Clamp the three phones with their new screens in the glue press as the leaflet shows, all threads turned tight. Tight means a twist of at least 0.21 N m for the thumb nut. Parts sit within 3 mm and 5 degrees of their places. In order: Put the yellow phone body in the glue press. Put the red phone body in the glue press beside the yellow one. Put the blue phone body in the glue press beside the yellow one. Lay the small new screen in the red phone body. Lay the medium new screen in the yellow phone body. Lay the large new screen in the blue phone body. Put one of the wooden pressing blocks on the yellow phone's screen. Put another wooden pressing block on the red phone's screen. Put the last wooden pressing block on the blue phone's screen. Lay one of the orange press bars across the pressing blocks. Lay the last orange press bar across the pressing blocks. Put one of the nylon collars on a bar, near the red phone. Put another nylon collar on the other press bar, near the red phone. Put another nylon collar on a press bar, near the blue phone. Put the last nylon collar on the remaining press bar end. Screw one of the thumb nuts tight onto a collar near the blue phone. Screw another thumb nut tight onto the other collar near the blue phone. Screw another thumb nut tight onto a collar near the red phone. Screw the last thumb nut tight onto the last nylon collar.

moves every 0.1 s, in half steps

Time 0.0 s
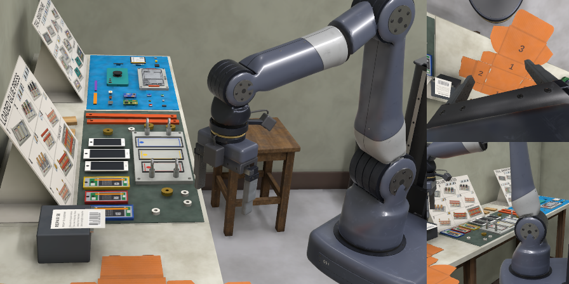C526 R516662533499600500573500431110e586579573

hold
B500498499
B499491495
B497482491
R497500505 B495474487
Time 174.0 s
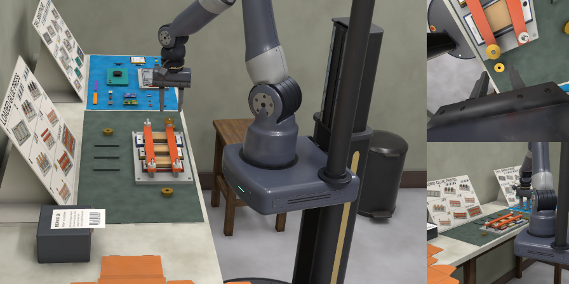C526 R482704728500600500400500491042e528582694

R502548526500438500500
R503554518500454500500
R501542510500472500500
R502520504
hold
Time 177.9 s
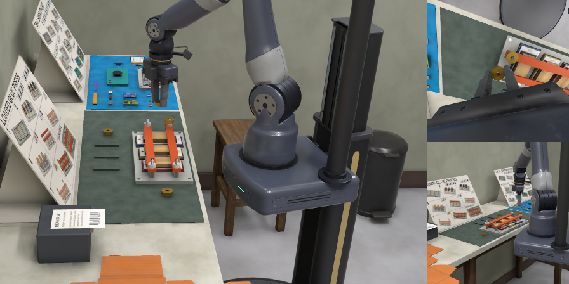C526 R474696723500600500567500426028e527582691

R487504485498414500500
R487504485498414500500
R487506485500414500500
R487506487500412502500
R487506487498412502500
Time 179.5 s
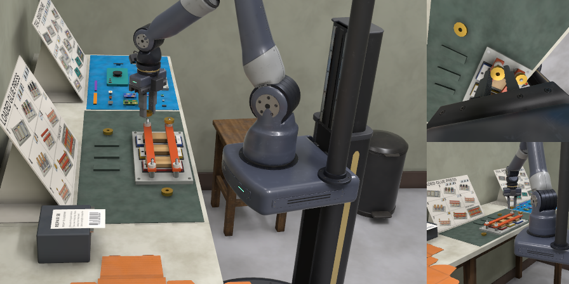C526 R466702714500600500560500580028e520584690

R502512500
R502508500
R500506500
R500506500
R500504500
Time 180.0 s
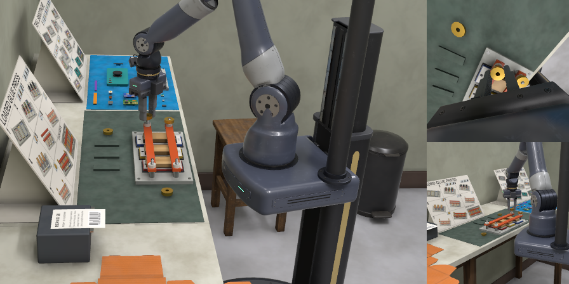C526 R466705714500600500560500580028e518585691

hold
hold
R502506500
R502510500
R500508500
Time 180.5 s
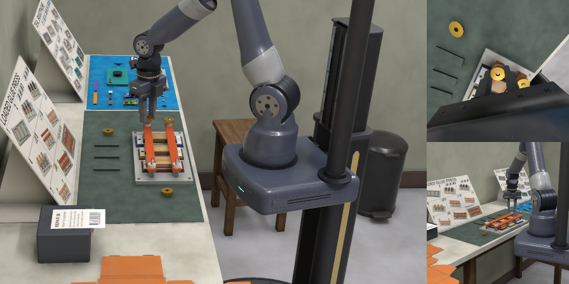C526 R466706714500600500560500580028e517585692

R500504500500506500500
R500504500500546500500
R500504500500590500500
R500504500500610500500
R500504500500612500500
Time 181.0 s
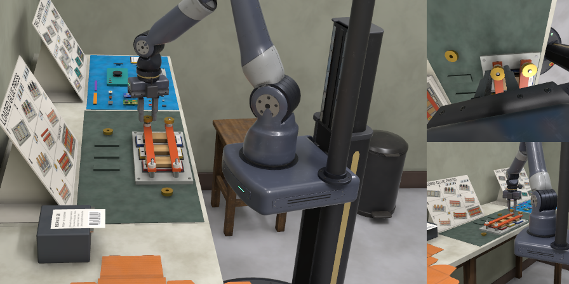C526 R466706714500600500597500526028e517585692

R500504500502614498500
R500504500502614498500
R500504500500612500500
R500504500500614500500
R500504500502614500500
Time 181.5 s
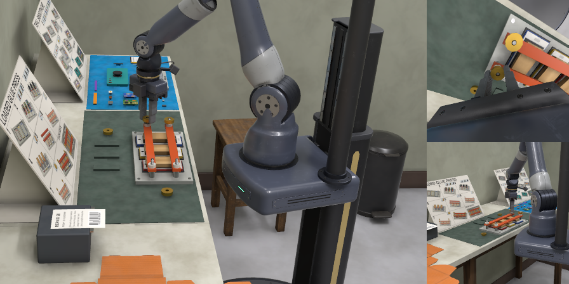C526 R466707715500600500569500428027e517585692

R500504500502614500500
R500504500500614498500
R500504500500616498500
R500504500502614500500
R500504500502614500500
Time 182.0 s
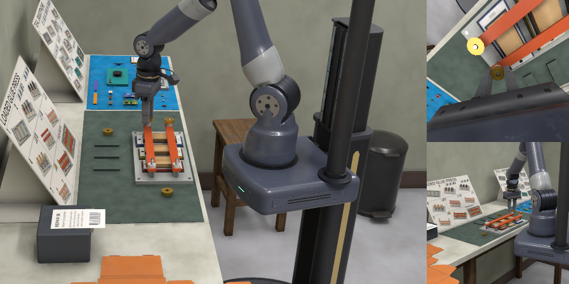C526 R466707715500600500470500404027e517585692

R500504500502614498500
R500504500502616498500
R500502500502614498500
R500502500502612498500
R500502500502612500500
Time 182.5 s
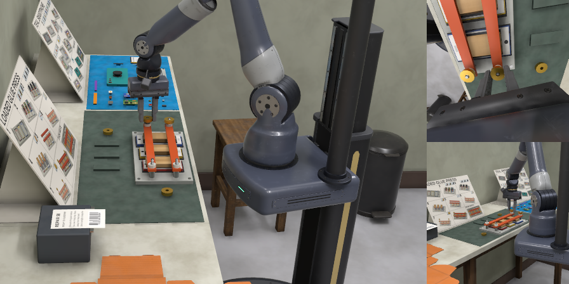C526 R466707715500600500405500470027e517586692

R500502500502616500500
R500502500502614498500
R500502500502614498500
R500502500500612500500
R500502500500612500500
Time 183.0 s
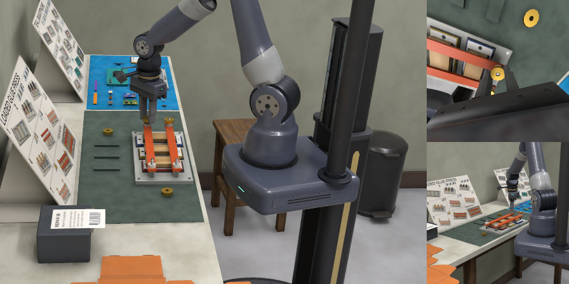C526 R466707715500600500428500570027e517586692

R500502500502614498500
R500502500502612500500
R500502500502598500500
R500502500502582500510
R500502500500548500509
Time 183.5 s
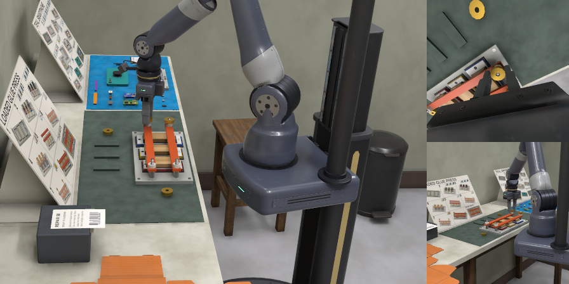C526 R466707715500600500514500599030e517586692

R500500500500508500500
R500498500500454500500
R502498500500406500500
R502498500500388500500
R500498500500386500500
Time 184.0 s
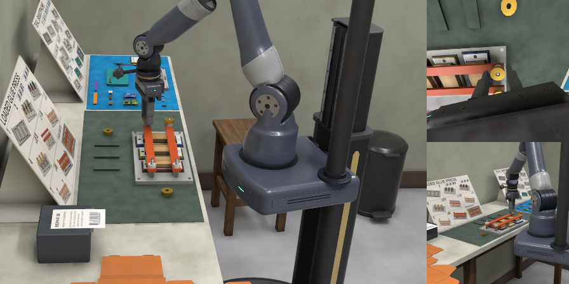C526 R466707715500600500454500589036e517586692

R500500500500386500500
R500500500498382500500
R502500498498384500500
R500500500498382502500
R500498500498384502500
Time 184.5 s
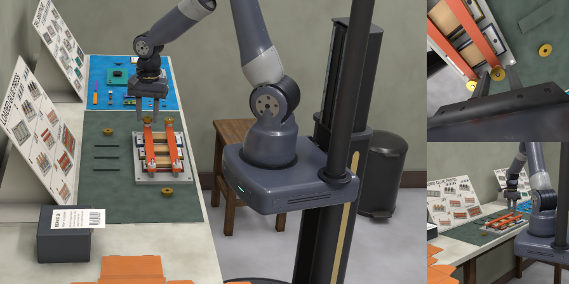C526 R466707714500600500401500510036e517586692

R500498500500384500500
R502500500500386500500
R502500500498382500500
R502500500498382500500
R500500500500382500500
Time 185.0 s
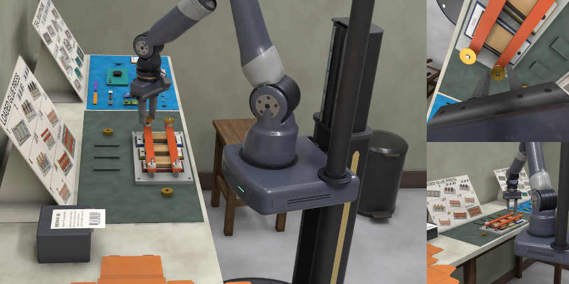C526 R466707715500600500456500410036e517586692

R500500500500384500500
R500500500498384500500
R500498500498384500500
R500498500498382500500
R500500500500384502500
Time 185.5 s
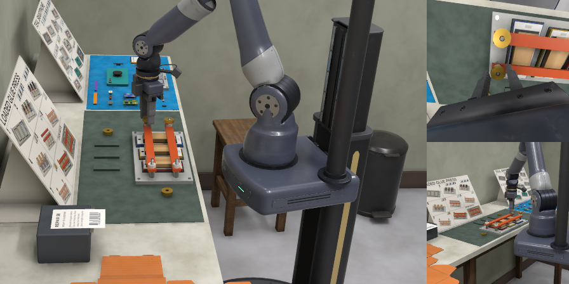C526 R465707714500600500561500420036e517586692

R502500500500384502500
R502498500500384500500
R502500500498386500500
R500500498498382500500
R500500500500386500500
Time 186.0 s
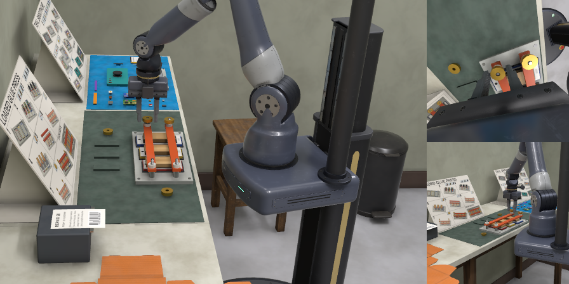C526 R466707714500600500598500519036e517586692

R500498500500400500500
R500500500498420500480
R500500500500452502500
hold
hold
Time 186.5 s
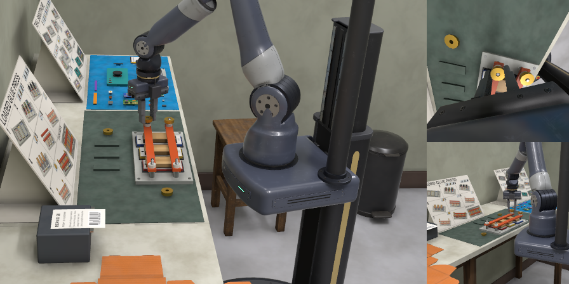C526 R466707715500600500578500563027e517586692

hold
R500498498500500500500
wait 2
R500498500500550500500
R500498500500598500500
R500498498500616500500
R500498498502616500500
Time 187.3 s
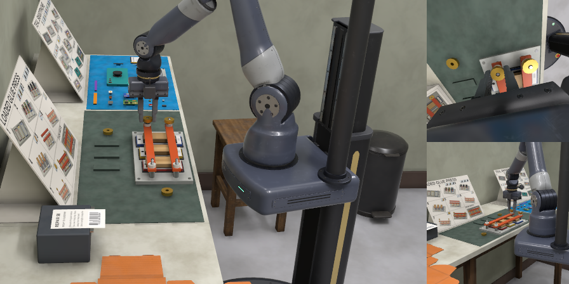C526 R466707715500600500600500509027e517586692

R500498498502616498500
R500498498500618498500
R500498498500616500500
R500498498500618500500
R500498500500616500500
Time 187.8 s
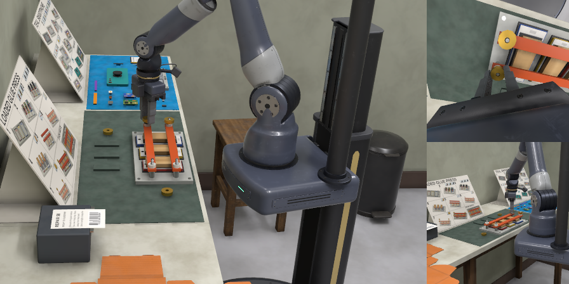C526 R466707715500600500562500422027e517586692

R500498500502616498500
R500498500502616498500
R500498500502616500500
R500498500502616500500
R500498500502616500500
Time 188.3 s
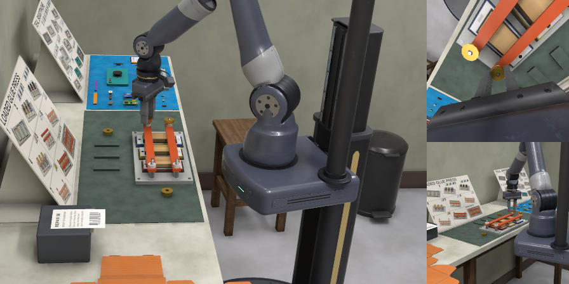C526 R466707714500600499449500414027e517586692

R500498500502618500500
R500498500502616498500
R500498500502618498500
R500498500502616498500
R500498500502616498500
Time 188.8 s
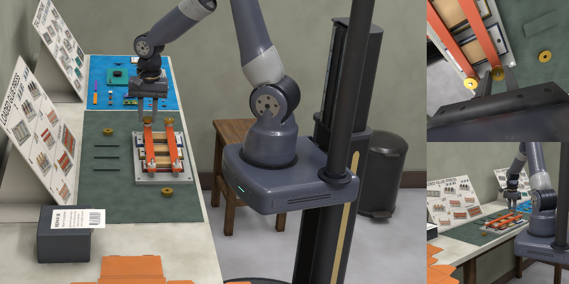C526 R466707714499600500400499508027e517586692

R500498500502614498500
R500498500502614498500
R500498500502618498500
R500498500500616498500
R500498500500616500500
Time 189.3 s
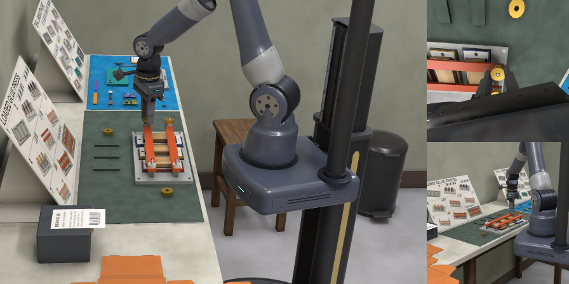C526 R466707714500600500452500588027e517586692

R500498500502600500500
R500498500502580500510
R500498500500548500509
hold
hold
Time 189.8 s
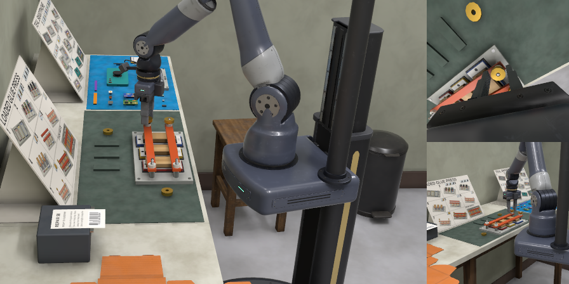C526 R465707715500600499521501598036e517586692

R502500498502492500500
R502500498500452500500
R502500500500408500500
R500500502500388500500
R500500500498382500500
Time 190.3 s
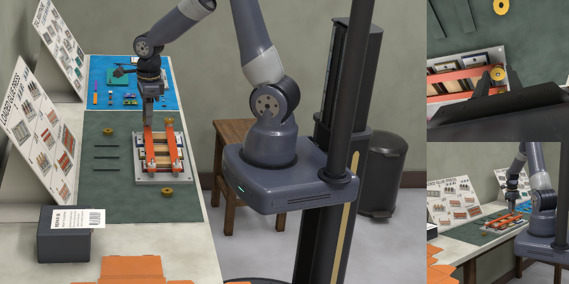C526 R465707715500600500464500593036e517586692

R500500498498384500500
R502500500500384500500
R502498500500384500500
R500498500498384500500
R500500500498384500500
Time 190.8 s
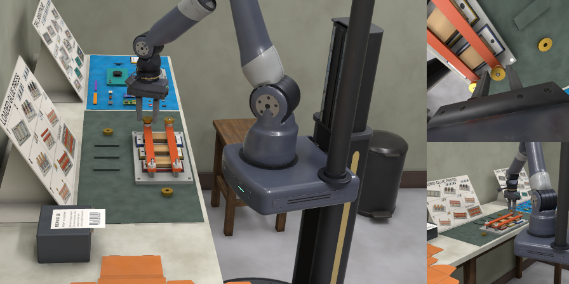C526 R466707714500600500401500510036e517586692

R502500500498386500500
R502500500498384500500
R500498500498384502500
R500500500500384502500
R500500500500384500500
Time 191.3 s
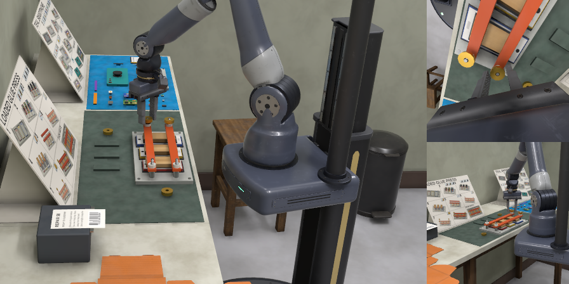C526 R466707715500600500446500416036e517586692

R500498500498386500500
R500498500498386500500
R502500500500386500500
R502500500500386500500
R500500500498384500500
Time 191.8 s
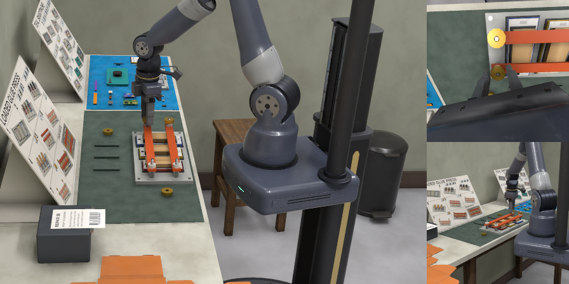C526 R466707715500600500549500413036e517586692

R500498500498384500500
R500500500500384502500
R502500498500382502500
R502500498498384500500
R500498500498388500500
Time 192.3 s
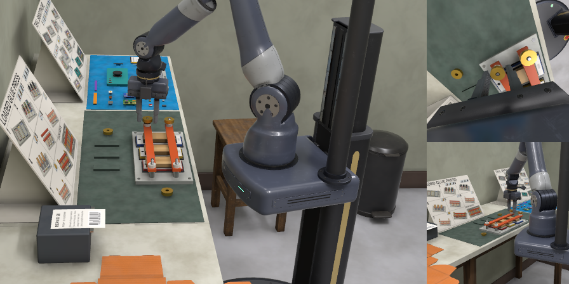C526 R466707714500600500600500504036e517586692

R500498502500398500500
R502500500500420500480
R500500498500454500500
R500500500
hold
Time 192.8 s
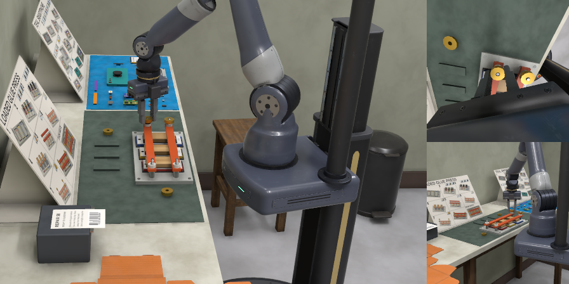C526 R466707714501600500580499560028e517586692

hold
hold
R500498500500548502500
R500498500500598500500
R500498500502614500500
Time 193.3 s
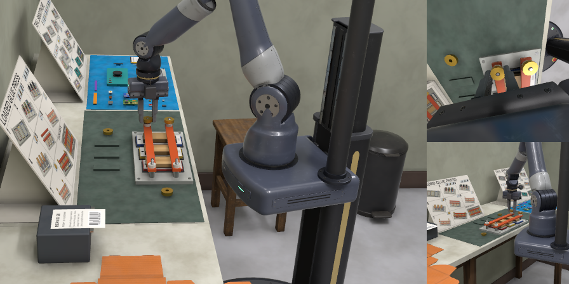C526 R466707714500600500599500517027e517586692

R500498500502614500500
R500498500502616500500
R500498500502616500500
R500498500502616500500
R500498500502614500500
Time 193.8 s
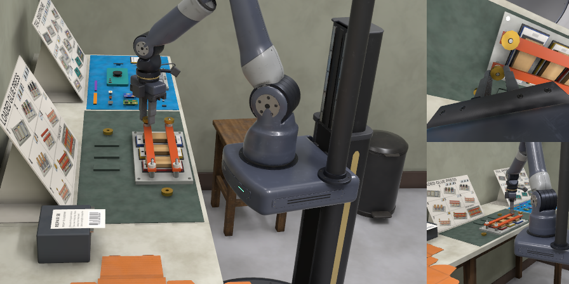C526 R466707714500600500561500420027e517586692

R500498500502618498500
R502498500502616498500
R502498500502614500500
R502498500502614500500
R502498500502614500500
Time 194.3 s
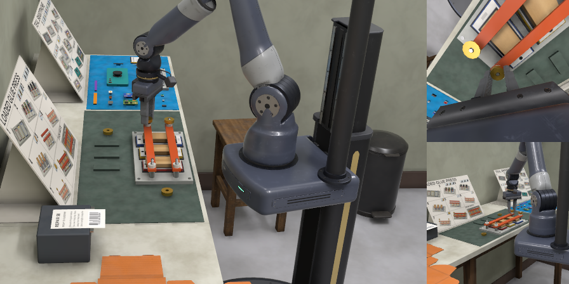C526 R465707715500600499456499410027e517586692

R502498498502616498500
R500498498502616498500
R500500498502614498500
R500500498502618498500
R500498498502616498500
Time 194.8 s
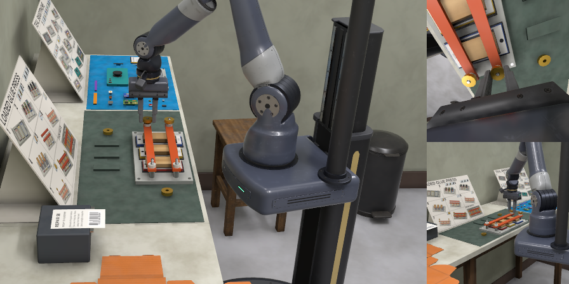C526 R466707715500600500400500499027e517586692

R500498498500614498500
R500498498500614500500
R500498498500616500500
R500498498500616498500
R500498498502618498500
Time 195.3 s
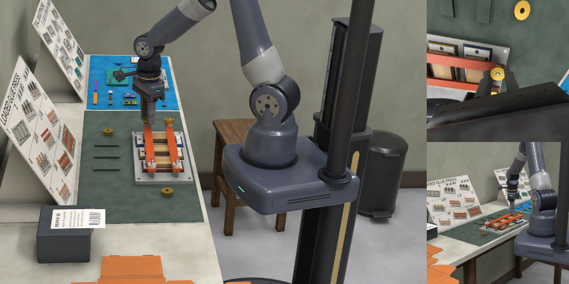C526 R466707715500600500452500588027e517586692

R500498498502612498500
R498500498500600500500
R498500500500580500510
R498498500502546500509
R500500498500516500500
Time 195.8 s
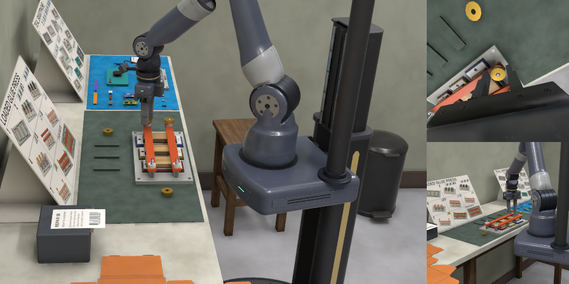C526 R465707714500600500521500598036e516586692

R502500498
R502500500500492500500
R500498500500450500500
R500498500500406500500
R502500500500390500500
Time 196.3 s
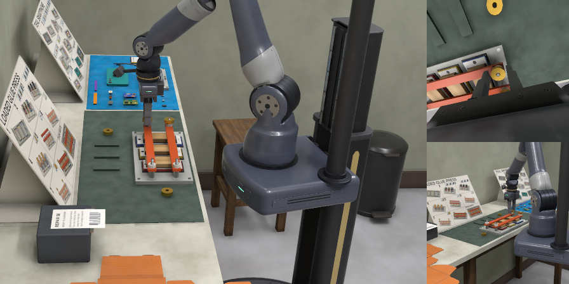C526 R465707714500600500475500597036e516586692

R502500500498384500500
R500500500498384500500
R500500500498386502500
R500500500498386502500
R502498500500384500500
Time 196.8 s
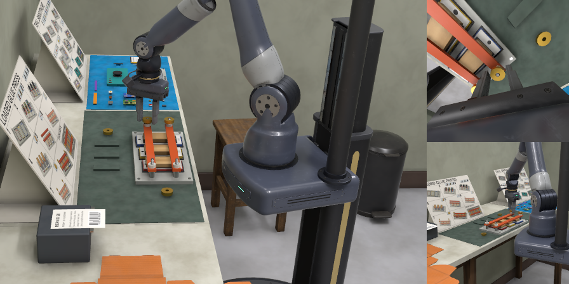C526 R465708714500600500403500522036e516586692

R502498500500382500500
R500500500498384500500
R500500500498384500500
R500500500500382500500
R502498500500384500500
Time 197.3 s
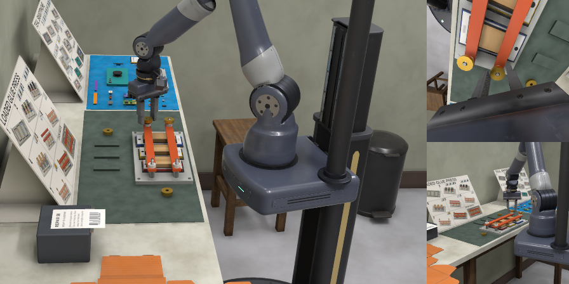C526 R465707714500600500436500423036e516586692

R502498500498386500500
R500500500498384500500
R500500500498386500500
R500500500498384500500
R500500500500384502500
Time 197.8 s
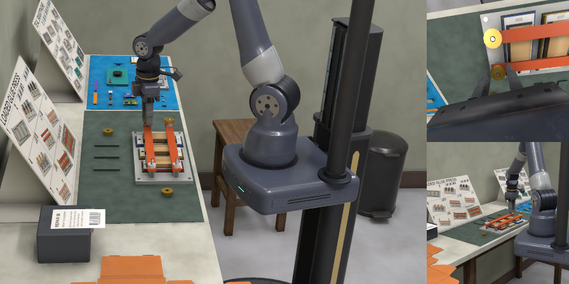C526 R465707715500600500540500408036e516586692

R500500500500386502500
R502498498498386500500
R502498500498386500500
R500500500500384500500
R500500500500384500500
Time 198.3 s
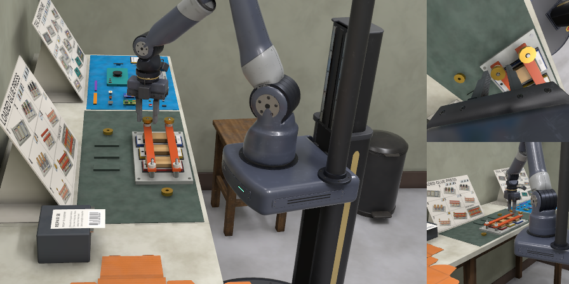C526 R465707714500600500600500493036e516586692

R500500500498384500500
R502498500498398502500
R502498500500420502480
R502500500500454500500
R500500500500484500500
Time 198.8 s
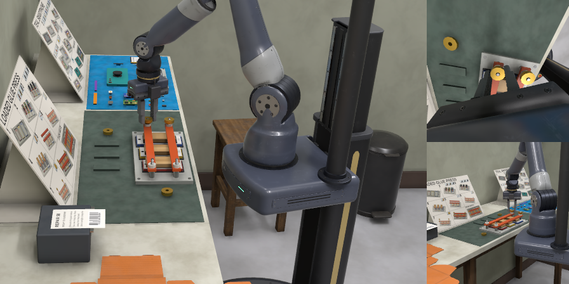C526 R466707715500600500580500560028e517586692

hold
hold
hold
R500500500500550500500
R500500500502598500500
R500500500502612500500
